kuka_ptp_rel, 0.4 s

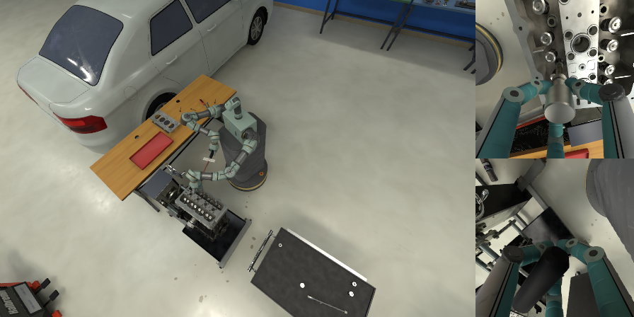R joints 112 9 -114 139 104 -85 28, 332 -40 903, 25 -4 -97, -57 80 -18, 4, tips 0 -10 146, 9 5 147, -9 4 146. L joints 88 24 -72 63 118 -123 -65, 654 198 973, 13 0 -99, 80 59 11, 14, tips 0 23 145, 11 -5 146, -10 -3 146. Torso joints 321. Base. Camera 654 966 2515, -25 -43 -87, -78 62 -9

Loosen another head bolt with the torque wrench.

R: PTP_REL {A1 -1.19, A2 -0.38, A3 -0.81, A4 -0.52, A5 -1.38, A6 -0.14, A7 0.36}
R: GRIP(1.3)
R: SET_middle({middle_x 0.1, middle_y 1.4, middle_z -0.1})
L: PTP_REL {A1 -0.75, A2 -0.17, A3 0.27, A4 -0.57, A5 -1.14, A6 0.78, A7 -0.98}
L: GRIP(26.7)
